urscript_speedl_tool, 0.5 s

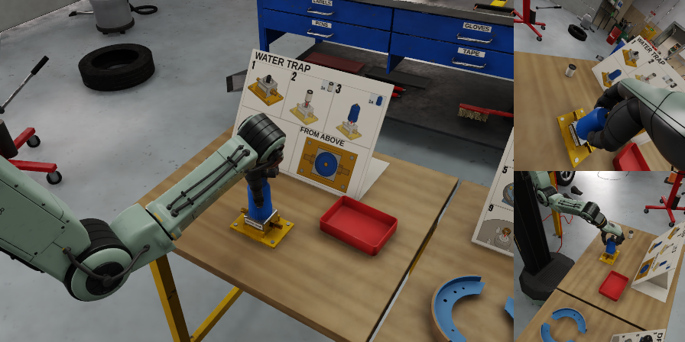R -43 706 810, 1 100 0, 0 0 100, 46, tips 19 23 148, 31 88 150, 8 88 150, -13 52 67. Camera 824, -4 62 78, 100 7 0

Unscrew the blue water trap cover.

speedl(in_tool([0.001, 0.000, 0.000, -0.01, 0.00, -1.58]), a=5)
rq_move(187)
set_thumb([0.000, 0.000, 0.000])
set_index([0.000, 0.000, 0.000])
set_middle([0.000, 0.000, 0.000])
set_ring([0.000, 0.000, 0.000])
